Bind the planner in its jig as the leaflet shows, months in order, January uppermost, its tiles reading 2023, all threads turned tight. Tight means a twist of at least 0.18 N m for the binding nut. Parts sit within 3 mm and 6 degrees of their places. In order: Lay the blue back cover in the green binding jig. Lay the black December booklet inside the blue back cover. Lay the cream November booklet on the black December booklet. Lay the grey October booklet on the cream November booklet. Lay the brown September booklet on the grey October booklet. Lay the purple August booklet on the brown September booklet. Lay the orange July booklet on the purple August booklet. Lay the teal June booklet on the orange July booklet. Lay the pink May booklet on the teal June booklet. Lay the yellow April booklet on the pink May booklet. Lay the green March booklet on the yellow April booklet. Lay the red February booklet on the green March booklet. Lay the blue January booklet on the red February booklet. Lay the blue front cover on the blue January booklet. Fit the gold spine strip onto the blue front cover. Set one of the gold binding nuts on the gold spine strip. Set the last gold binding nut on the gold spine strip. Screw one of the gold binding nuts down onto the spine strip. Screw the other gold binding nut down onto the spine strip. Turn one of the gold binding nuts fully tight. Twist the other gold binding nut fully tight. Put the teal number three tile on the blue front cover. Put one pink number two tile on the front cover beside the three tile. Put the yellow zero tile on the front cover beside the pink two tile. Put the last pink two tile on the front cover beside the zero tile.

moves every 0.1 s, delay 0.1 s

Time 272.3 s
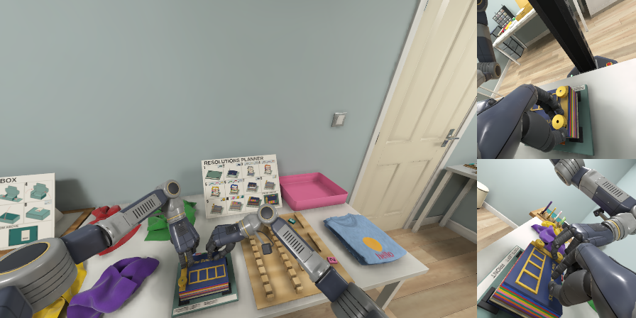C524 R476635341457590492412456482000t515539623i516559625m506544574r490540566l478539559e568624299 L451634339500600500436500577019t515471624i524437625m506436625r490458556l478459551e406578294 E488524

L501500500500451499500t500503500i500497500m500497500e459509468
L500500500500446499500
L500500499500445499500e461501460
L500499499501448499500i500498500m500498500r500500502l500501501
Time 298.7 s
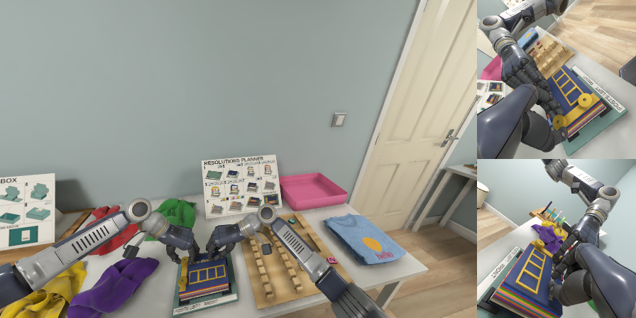C524 R476635341457590492412456481000t515539623i516559625m506544574r490540566l478539559e568624300 L451634339499600501400499501019t516470624i524437625m506436625r490458556l478458551e386580277 E488524

L500500501499554499500t497490497r500499499
L501500501499547500500e543491531
Rt498470504 L501500501500533500500t498493499i499504499m500504499
L501500501500504500500t500498500i500501500m500501500r500501500
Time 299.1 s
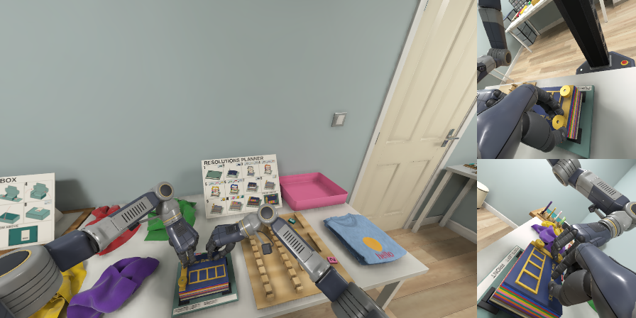C524 R476635341457590492412456481000t515539623i516559625m506544574r490540566l478539559e568624299 L451634338500600500429500571019t516470624i524437625m506436625r490457556l478458551e404578292 E488524

L501500500500475500500t501501500i500499500m500499500
L500501500500457500500t501502500i500498500m500498500e463507473
L500501500500448500500t501503500i500497500m500497500
L500500500500445500500m500497500e459503461
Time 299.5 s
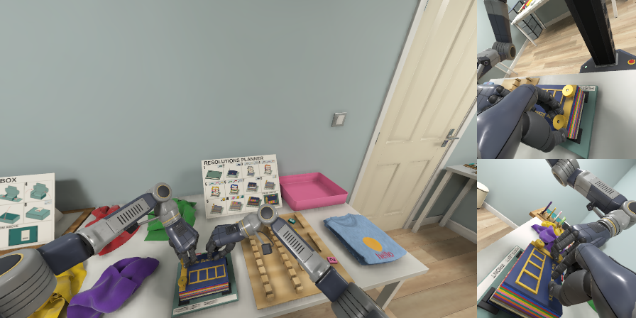C524 R476635341457590492412456481000t515539623i516559625m506544574r490540566l478539559e568624299 L451634339499600500414499551022t516472624i524435625m506435625r490458556l478458551e398580288 E488524

L500499500500446499500i500498500e464494462
L500499499500450499500t499501500i500498500m500499500r500501504l500500502
L500500499501453499500t499501500i500498500m500499500l500501503e480476475
Rt498469504 L500500500501459500500t499501500r500501507
